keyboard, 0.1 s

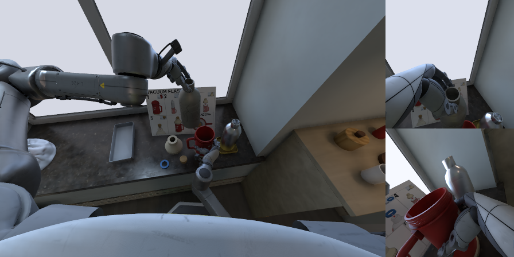R 69 672 385, -35 44 83, 92 0 38, 94, tips 9 -6 133, 26 106 136, 8 104 136, -10 103 133. L -19 306 421, 55 83 9, 17 0 -99, 35, tips 14 -23 134, 26 -75 136, 6 -74 135, -11 -47 60. Base. Head 3 54. Camera 771, 0 81 58, 100 0 0

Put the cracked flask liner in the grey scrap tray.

R> x15 L> a21 f7 w8 q2 x15
